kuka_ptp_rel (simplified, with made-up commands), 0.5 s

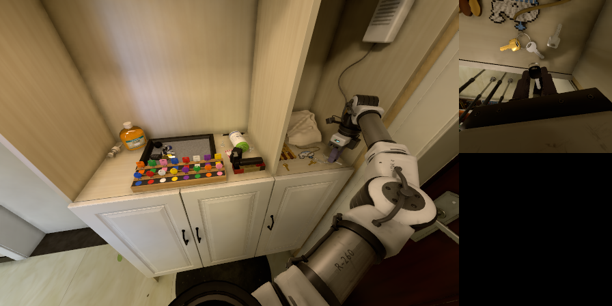R joints 77 101 -86 47 -84 100 -49, 642 -545 50, 1 0 -100, 33 -94 1, 24. Torso joints 689. Base. Head -12 38. Camera 254 -18 459, 77 -17 -61, -21 -98 0

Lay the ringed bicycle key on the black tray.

PTP_REL {A1 -1.44, A2 2.03, A3 0.42, A4 -3.19, A5 0.53, A6 2.07, A7 -1.47}
GRIP(0.0)
